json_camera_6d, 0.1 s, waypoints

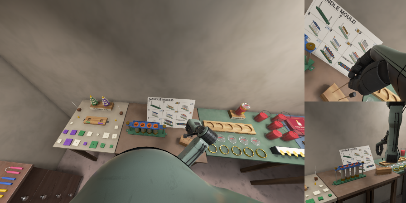R 269 217 802, 0 63 78, 9 -78 62, 2, tips 20 45 149, 31 67 151, 8 66 150, -13 50 69. Base. Camera 998, 0 -63 -78
{"arm": {"position": [0.269, 0.217, 0.802], "rotation": [-0.996, -0.070, 0.061, 0.093, -0.776, 0.624], "gripper": 0.002, "thumb": [0.020, 0.045, 0.149], "index": [0.031, 0.067, 0.151], "middle": [0.008, 0.066, 0.150], "ring": [-0.013, 0.050, 0.069]}, "base": [0.000, 0.000, 0.000]}

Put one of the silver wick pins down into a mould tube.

{"arm": {"position": [0.229, 0.159, 0.752], "rotation": [-0.996, -0.072, 0.058, 0.093, -0.774, 0.627], "gripper": 0.000, "thumb": [0.021, 0.053, 0.147], "index": [0.030, 0.063, 0.149], "middle": [0.008, 0.063, 0.149], "ring": [-0.013, 0.050, 0.069]}, "base": [0.000, 0.000, -0.001]}
